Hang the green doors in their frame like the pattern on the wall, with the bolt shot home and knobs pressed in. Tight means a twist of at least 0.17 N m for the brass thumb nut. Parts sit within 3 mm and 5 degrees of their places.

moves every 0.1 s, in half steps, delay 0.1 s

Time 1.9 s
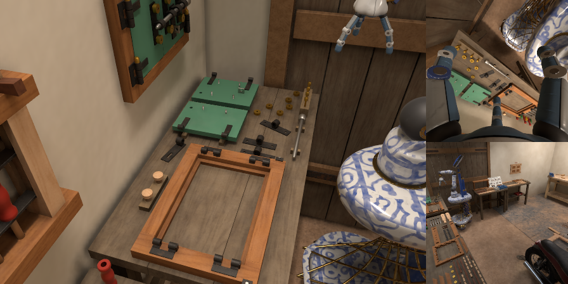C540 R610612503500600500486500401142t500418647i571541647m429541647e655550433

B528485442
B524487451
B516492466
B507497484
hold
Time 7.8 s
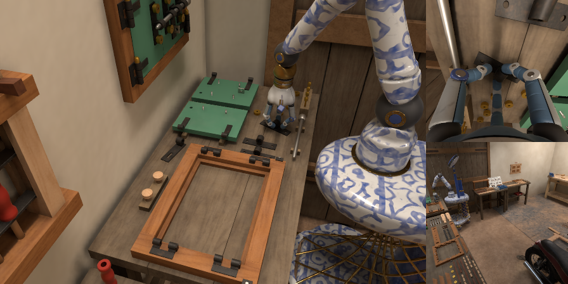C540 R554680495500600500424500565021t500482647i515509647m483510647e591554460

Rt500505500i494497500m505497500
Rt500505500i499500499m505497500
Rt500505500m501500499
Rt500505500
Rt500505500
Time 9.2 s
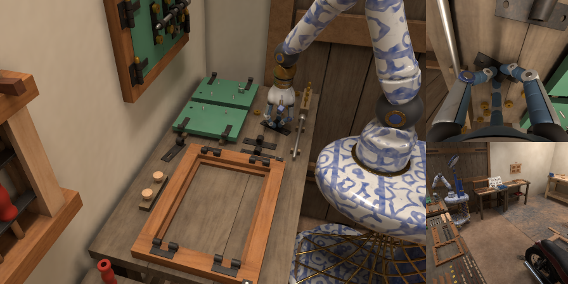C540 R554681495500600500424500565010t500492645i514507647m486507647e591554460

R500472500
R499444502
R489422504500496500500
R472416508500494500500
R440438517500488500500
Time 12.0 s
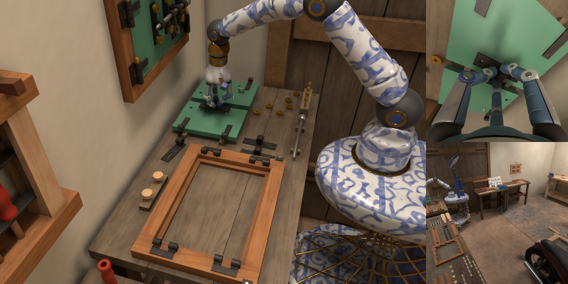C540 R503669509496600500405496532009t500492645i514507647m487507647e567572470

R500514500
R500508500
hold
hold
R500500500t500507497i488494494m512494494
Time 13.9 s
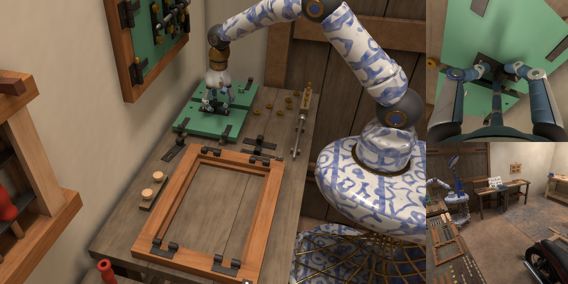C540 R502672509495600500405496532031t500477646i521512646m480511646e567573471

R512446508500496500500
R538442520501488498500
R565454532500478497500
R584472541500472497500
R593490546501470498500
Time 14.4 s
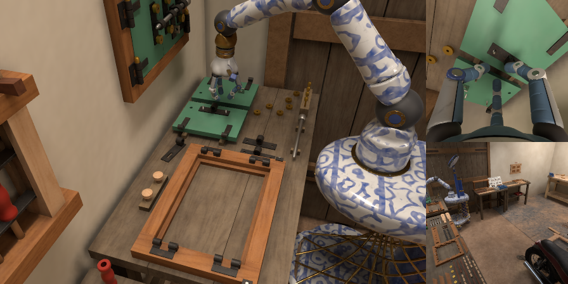C540 R510662513496600500403496523031t500477646i521512646m480511646e574567471

R594498547501468498500
R594498547500468497500
R594500547500470497500
R594500547500470497500
R593498549500470497500
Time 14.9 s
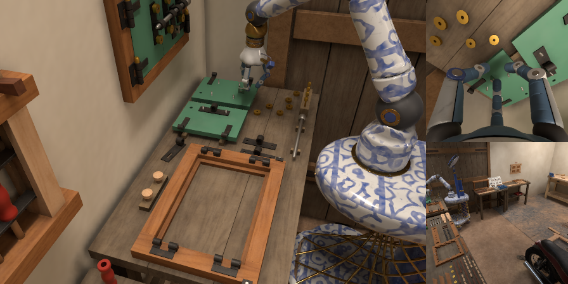C540 R535661526497600500400497495031t500477646i521512646m480511646e587561474

R593500549501470496500
R594500547503468497500
R594500547501468498500
R594500547500470497500
R591504547500470497500
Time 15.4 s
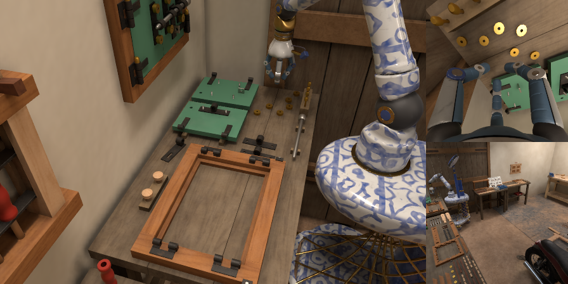C540 R563661540499600500407499464031t500477646i521512646m480511646e600558479

R581526541500472497500
R566550534500478497500
R541564520501488498500
R518562507
R503548500500498500500
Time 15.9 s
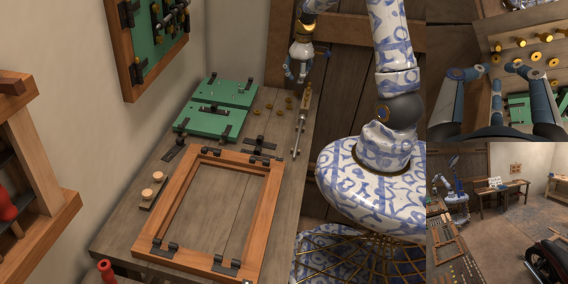C540 R580670548500600500415500447031t500477646i521512646m480511646e603561485

R500532500
R500516500
hold
hold
hold
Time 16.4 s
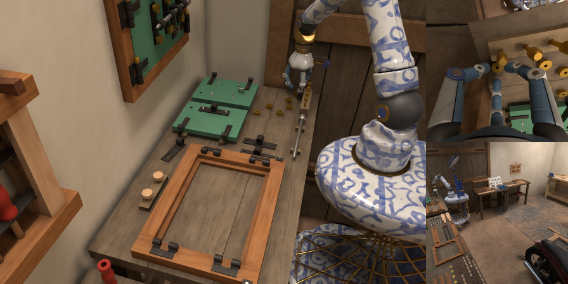C540 R580677548500600500416500446031t500477646i521512646m480511646e602564489

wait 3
R500512500
R500526500
R500528500
R500522500
hold
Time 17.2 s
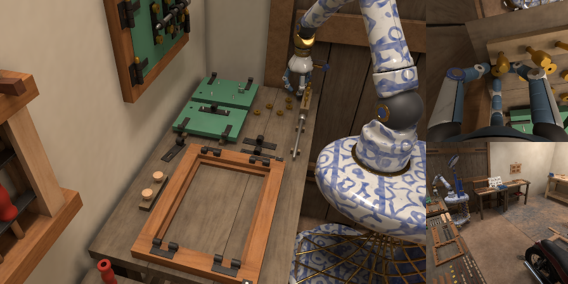C540 R580682548500600499416500446031t500477646i521512646m480511646e602565491

hold
R500500500
hold
Rt500502500i498499500m502499500
Rt500504500i496498500m503498500
Rt500504500m503498500
Rt500504500i496498500m504498500
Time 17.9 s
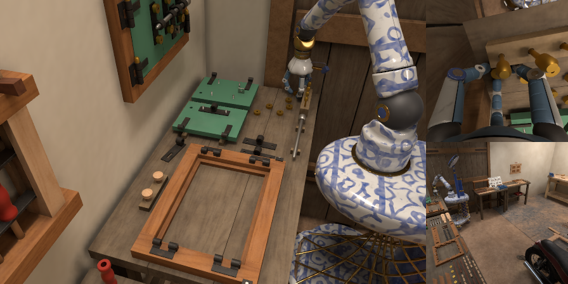C540 R580683548500600500416500446027t500479646i519511646m481511646e601566492

Rt500504500i496498500
Rt500502500i496498500m504498500
Ri498498499m502499499
Rt500505497i494496496m507496496
Rt500509496i489493494m511494494
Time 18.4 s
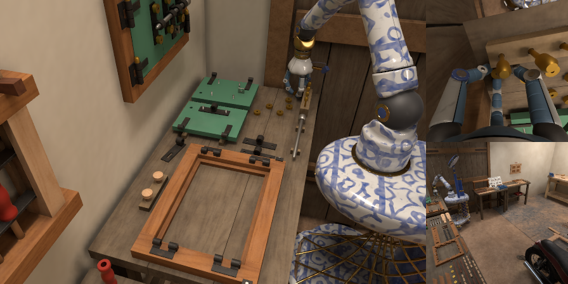C540 R580683548500600500416500446021t500482647i516510647m484509647e601566492

Rt500510495i488493493m511493494
Rt500509496i488493494
hold
Rm511494494
Rt500507497i491494496m510496496
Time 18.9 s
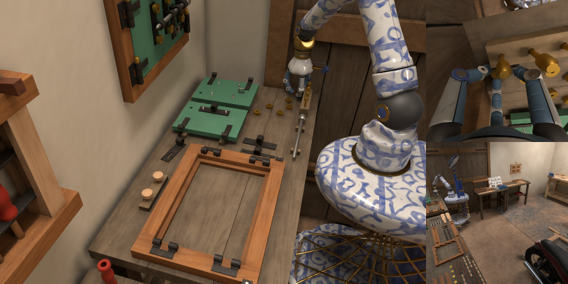C540 R580683548500600500416500446019t500483646i515509646m485508646e601566492

Rt500505498i493496497m508497497
R500494500
R500470500m507496496
R496442499503502500500
R484420491501504498500
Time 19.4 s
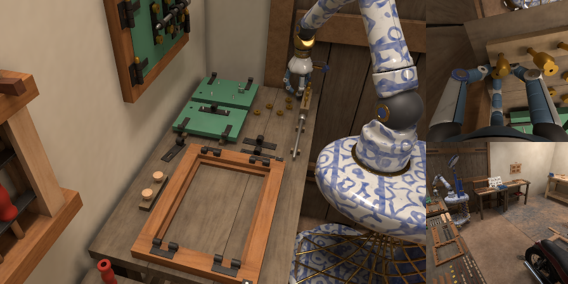C540 R580681548500600500416500446020t500483646i516509646m485509646e602565491

R469416481500506500500
R442438466499510502500t500507497i491495495m508495496
R422468453500514500500i490494495m510494496
R410490445498516499500t500509496i488493494m511494495
R407498443498518499500
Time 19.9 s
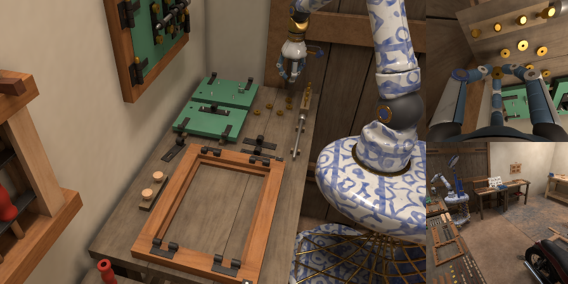C540 R568664541500600501412500453019t500483646i515509646m485508646e600559480

R407500443500518500500
R405502444499518502500i489494494
R407500446499518502500
R408500444500518500500
R407500443500516500500
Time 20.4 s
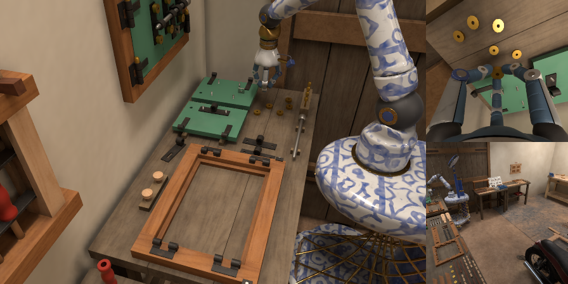C540 R541664525501600500405501470019t500483646i515509646m485508646e588560474

R407500443499516502500
R407500446499518502500
R411502447500518500500
R426512454502514501500
R445520466500510503500
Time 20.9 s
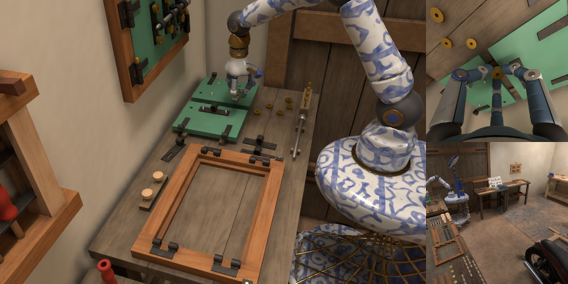C540 R519664512501600500401501484019t500483646i515509646m485508646e578565471

R469524481
R487526494
R497516500
R502506501500500500500
hold
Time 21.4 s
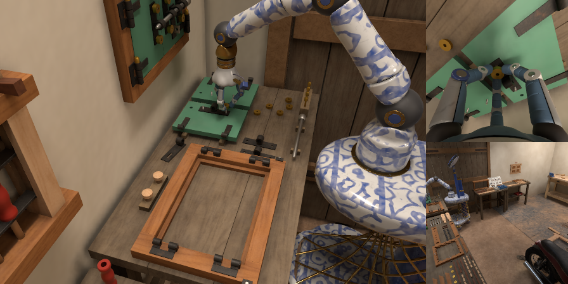C540 R510670507500600500401500489019t500483646i515509646m485508646e572569471

hold
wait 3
R501504498501500498500
R501510498
R500512500
R500510500i490493495m512495494
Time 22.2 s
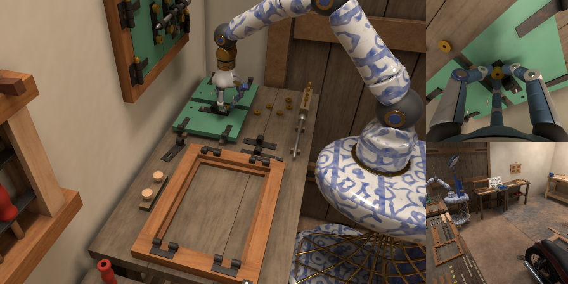C540 R511671507501600500401501489019t500483646i515509646m485508646e571569471

R500510500
R500510500
hold
hold
R500502500501542498500
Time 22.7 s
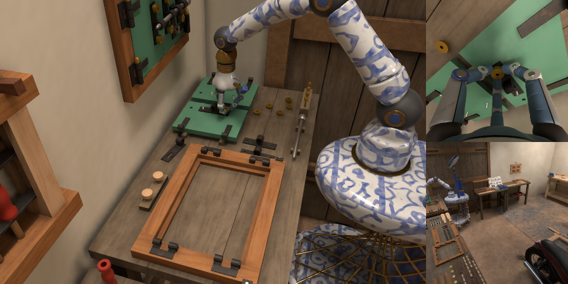C540 R511673507501600501401501489019t500483646i516508646m485509646e571570471

R501502498501582498500
R500502500500598500500i488496495m510493495
R500502500500594500500
R500502500500560500500
R500502500500524500500i487497494m509491494
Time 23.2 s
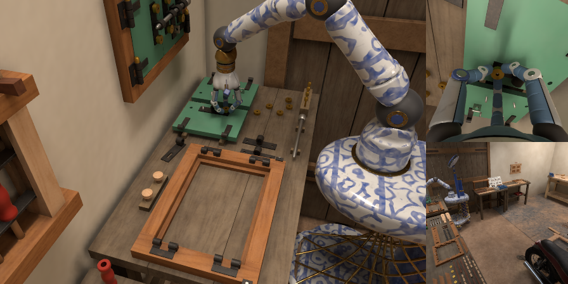C540 R511673507502600500416502555019t500483646i516507646m486510646e568570468

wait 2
Rt500506497i491498496m508494496
Rt500502499i497499499m503498499
Rt500499500i501500500m500501500
Rt500499500i501500500m499501500
Rt500498500i502501500m499501500
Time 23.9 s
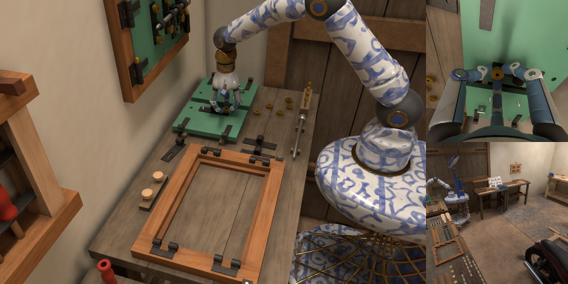C540 R511673507502600500419502559021t500482646i517509646m484510646e568570467

Rt500498500i502501500m498501500
Rt500497500i502501500m498501500
Rt500498500
Rt500498500i501501500
Rt500498500m498500500
Ri501501501
Ri501501501m499500501
hold
R500496500t500502500i497499500m501499500
R500480500502500501500t500507501i492496500m506496500
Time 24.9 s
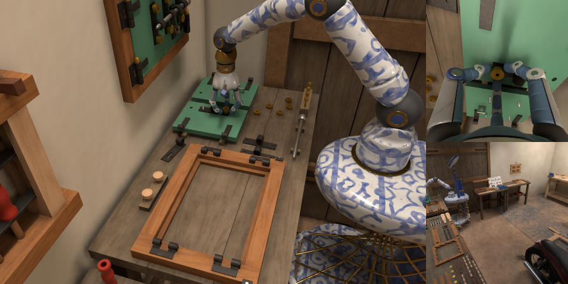C540 R511674507502600500419502559030t500477646i520511647m480512647e568570467

R499464502502492504500t500511501i490495500m510494500
R500472500500452503500t500504498i494497497m506497497
R500490500500410500500t500516492i478488487m522488487
R500500500498390499500t500503500i498499500m503499500
R500500500498386499500t500511496i488493494m512493494
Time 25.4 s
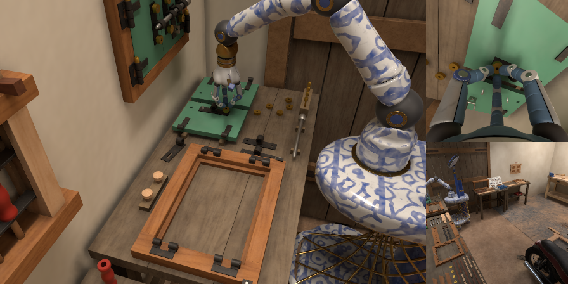C540 R510668507500600501404500528005t500488644i508505643m491505643e571568468

R500500500500384500500t500513493i484491489m516491489
R498500499499384502500t500497501i503502502m497502502
R500500500499384502500t500498501i501501501m499501501
R500500500500384500500t500496502i505503503m496503503
R500500500500384500500t500502499i496498498m503499498
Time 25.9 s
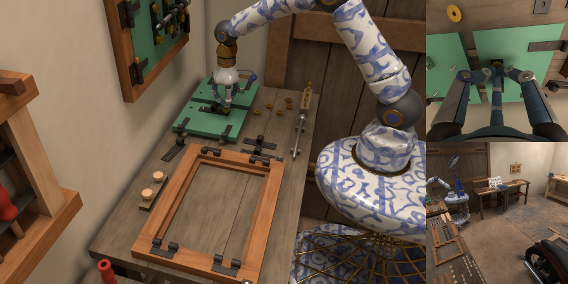C540 R510669507500600500428500430002t500490645i507504645m492504644e575568475

R500498500500384500500t500510495i486493492m513493492
R500498500500384500500t500516491i480489485m519489486
R500500500500384500500t500511494i486492490m514492491e508504518
R500500500500384500500t500496502i505503502m495503503
R500500500500392500500i506503503
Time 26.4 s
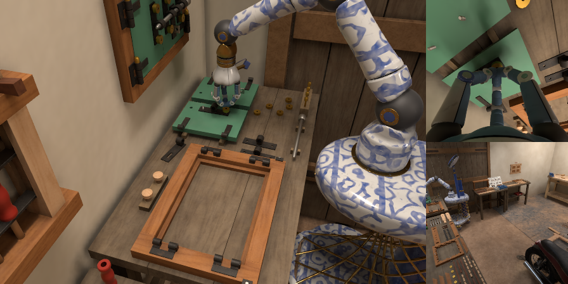C540 R510668507500600500537500407000t500492644i506503644m494503643e578570482

R500500500500432500500t500496502
R500500500500474500500
Ri501501501
hold
R500500500
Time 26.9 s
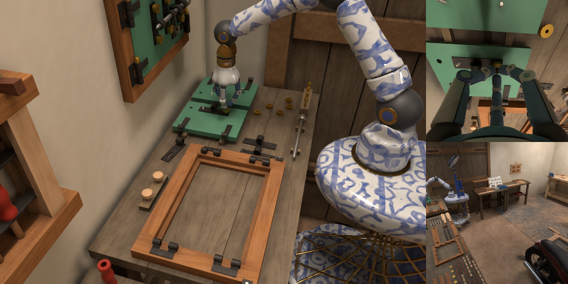C540 R510669507500600501571500430008t500488646i511506647m490505646e579570484

R500510500i499500499m501500500
R500520500500508500500
R500516500500550500500
R501508498500594500500i499500501m500500501
R500508500500618500500t500501500
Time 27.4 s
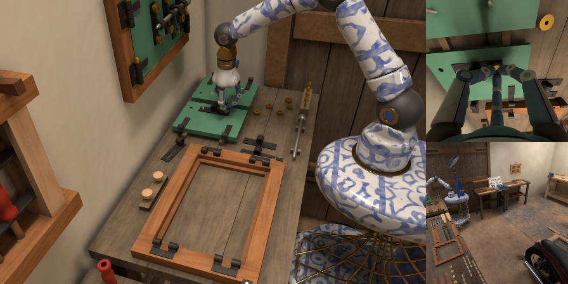C540 R510670507500600500543500410007t500488646i511504646m491505646e578570482

R500508500500622500500
R500510500500624500500i499502501m499501501
R500510500500624500500i499503501
R499510502501624498500m499501501
R499510502500622497500
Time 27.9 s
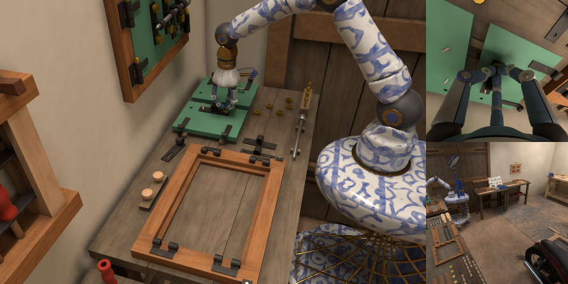C540 R511670507499600500447500415006t500489646i510504646m490505646e575569476

R499510502500622500500i499504501
R502510501500624500500
R502510501501624498500
R502510501501622498500i499504502m498502502
R499510502500622500500i499504502
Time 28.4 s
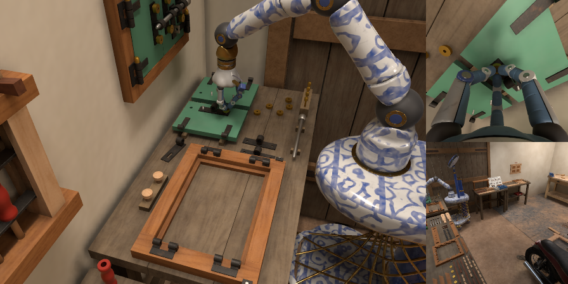C540 R510670507500600500402500521006t500489646i510505646m491506646e570569468

R500510503500624500500i499505502
R500510503500624497500
R502510501500622497500
R502510501500622500500i500506501
R502510501500624500500
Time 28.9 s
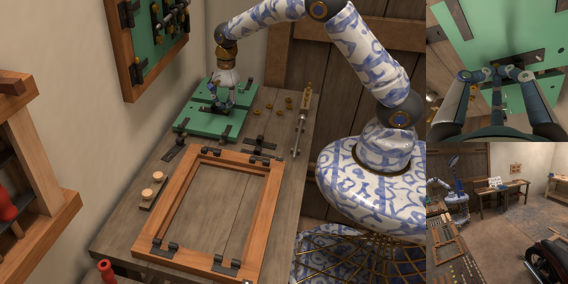C540 R510670507500600500475500597006t500489646i509505647m490505647e566570461

R502510501501624498500
R502510501501624498500
R502510501500622500500i501505501
R502510501500622500500
R502510501500624500500i502505502m497502502
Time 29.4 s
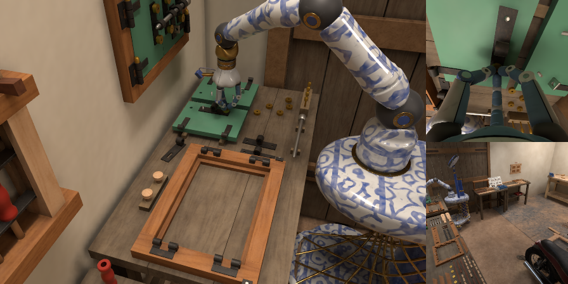C540 R510670507500600500576500565006t500489646i508507646m491505646e561572455

R500510503501624498500i503504502
R500510503501624498500i503503502m496502502
R499508502500614500500
R500500500500574500500i504502502
R500494500500520500500
